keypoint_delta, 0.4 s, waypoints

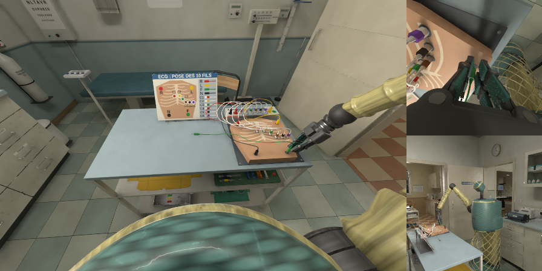R 471 552 430, -39 92 -2, 7 0 -100, 14. Base. Head -8 47. Camera 1452, 0 73 68, 100 0 0

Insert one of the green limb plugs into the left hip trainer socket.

R499505500502500493501500507 B500500500
